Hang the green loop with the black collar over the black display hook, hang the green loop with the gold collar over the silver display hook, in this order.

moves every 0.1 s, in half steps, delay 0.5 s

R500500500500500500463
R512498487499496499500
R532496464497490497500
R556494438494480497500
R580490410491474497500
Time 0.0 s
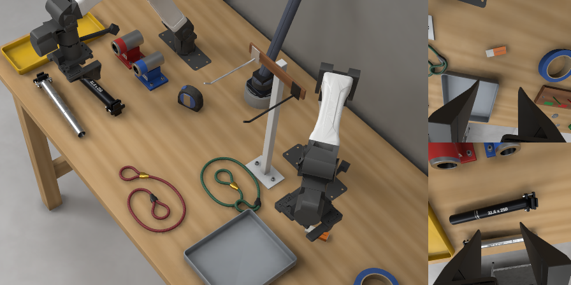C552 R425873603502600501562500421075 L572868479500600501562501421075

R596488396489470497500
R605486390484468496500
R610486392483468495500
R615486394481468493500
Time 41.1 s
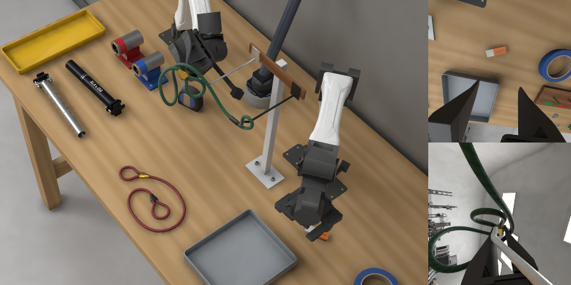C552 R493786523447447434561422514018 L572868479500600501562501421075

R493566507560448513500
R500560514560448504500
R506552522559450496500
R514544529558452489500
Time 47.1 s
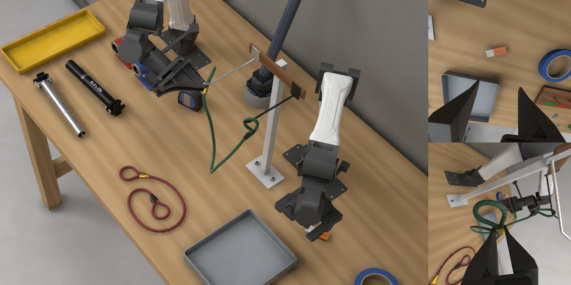C552 R507824545572541444522410462018 L572868479500600501562501421075

R493492493492502509500
R481490479482504519500
R469482465470508532500
R459476456463514539500
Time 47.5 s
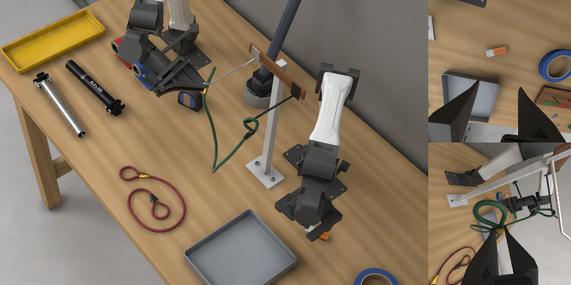C552 R507824545572541444522410462018 L572868479500600501562501421075

R453474450457518542500
R451472450454522542500
R452462452453524541500
R452454455450528538500
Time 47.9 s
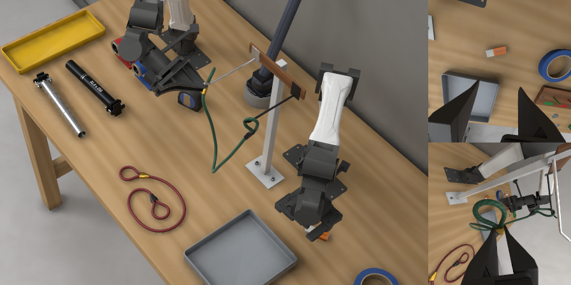C552 R506824543570542442526410465018 L572868479500600501562501421075

R455448457447530535500
R465448461447530533500
R472448465448532528500
R477448469448534525500
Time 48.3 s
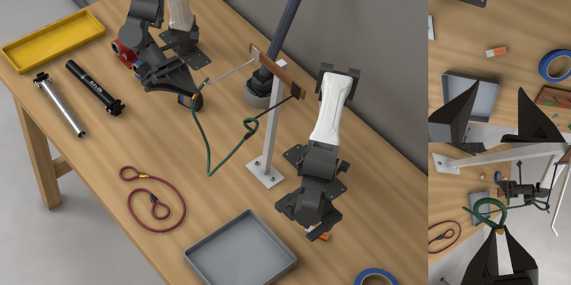C552 R499821536554542427545412482018 L572868479500600501562501421075

R480444475447536521500
R482440478447536516500
R488436483445538511500
R493436487445540506500
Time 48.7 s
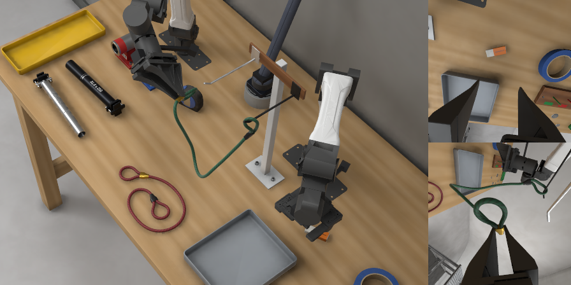C552 R491814528531528409561421497018 L572868479500600501562501421075

R497436494445542500500
R500436497446542496500
R506438506447540489500
R513442507447540483500
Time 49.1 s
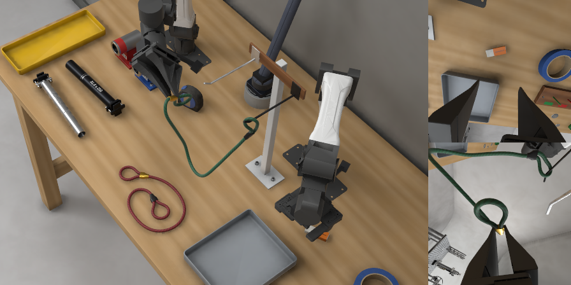C552 R487806523509503400572430504018 L572868479500600501562501421075

R520456511451540476500
R526470511455538471500
R530484512465530473500
R529492511474522475500
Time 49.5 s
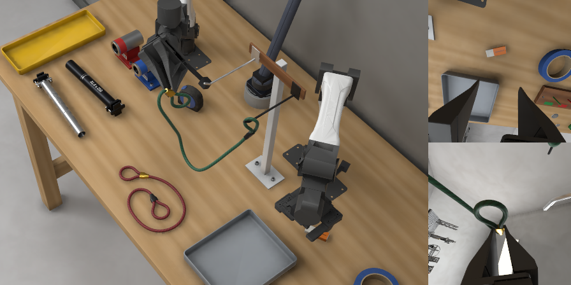C552 R486797520485473405574434507018 L572868479500600501562501421075

R520492508483512483500
hold
hold
R503492503
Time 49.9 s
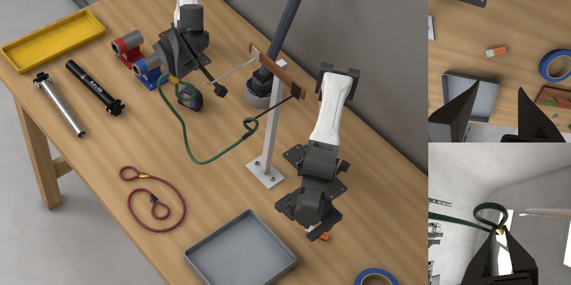C552 R489788522460451423568428511018 L572868479500600501562501421075

hold
hold
hold
hold
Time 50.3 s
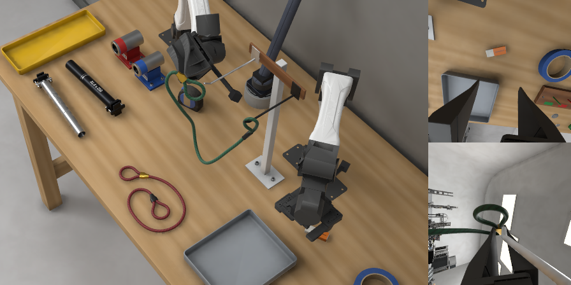C552 R492788523447448433561422512018 L572868479500600501562501421075

R507494510
R513494518
R522498529499500499500
R525500538
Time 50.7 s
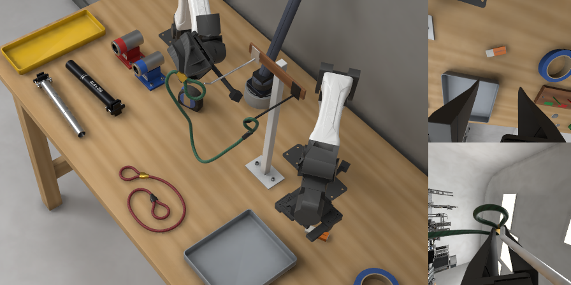C552 R492788523447448433561422513018 L572868479500600501562501421075

R528504540499498499500
R532506539497496497500
R536512540496490493500
R542512540494484489500
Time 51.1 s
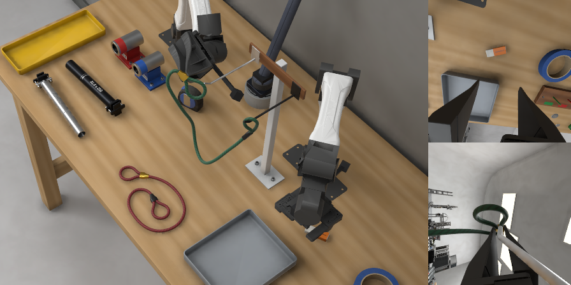C552 R493787524447448433561422513018 L572868479500600501562501421075

R539514540492480479500
R535512536491478469500
R528514532489480462500
R523514528489480459500
